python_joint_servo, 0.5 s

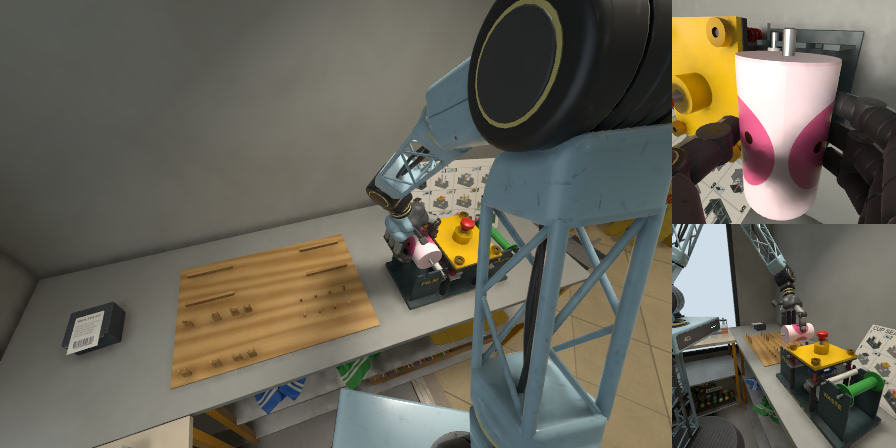R joints -22 21 -2 123 -43 41 -63, 614 65 242, 21 -42 -88, -41 78 -47, 74, tips 0 -50 176, 30 48 178, 0 48 178, -30 48 178. Torso joints 544. Base. Head 10 46. Camera 20 217 897, 69 12 -72, 17 -99 0
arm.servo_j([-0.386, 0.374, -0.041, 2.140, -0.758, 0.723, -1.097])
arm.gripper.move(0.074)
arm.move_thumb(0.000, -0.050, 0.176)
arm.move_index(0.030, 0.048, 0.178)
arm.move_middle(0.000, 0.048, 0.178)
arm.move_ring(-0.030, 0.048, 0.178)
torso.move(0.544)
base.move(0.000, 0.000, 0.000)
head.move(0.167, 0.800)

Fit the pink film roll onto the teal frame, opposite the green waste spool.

arm.servo_j([-0.397, 0.396, -0.050, 2.145, -0.783, 0.708, -1.064])
arm.gripper.move(0.059)
arm.move_thumb(0.000, -0.035, 0.174)
arm.move_index(0.030, 0.039, 0.177)
arm.move_middle(0.000, 0.039, 0.177)
arm.move_ring(-0.030, 0.039, 0.177)
